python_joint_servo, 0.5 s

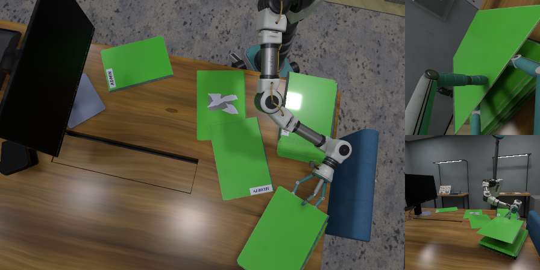R joints 69 30 -84 66 -6 -94 -72, 824 -434 117, 49 -85 -20, -11 18 -98, 62, tips 0 22 183, 35 29 200, -34 29 200. Torso joints 258. Base. Camera 646 -827 1418, -22 12 -97, 45 89 1
arm.servo_j([1.210, 0.526, -1.467, 1.156, -0.101, -1.634, -1.258])
arm.gripper.move(0.062)
arm.move_thumb(0.000, 0.022, 0.183)
arm.move_index(0.035, 0.029, 0.200)
arm.move_middle(-0.034, 0.029, 0.200)
torso.move(0.258)
base.move(0.000, 0.000, 0.000)

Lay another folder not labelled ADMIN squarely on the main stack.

arm.servo_j([1.209, 0.526, -1.470, 1.152, -0.105, -1.631, -1.255])
arm.move_thumb(0.000, 0.034, 0.174)
arm.move_index(0.034, 0.019, 0.199)
arm.move_middle(-0.034, 0.020, 0.200)
base.move(0.005, 0.000, 0.004)
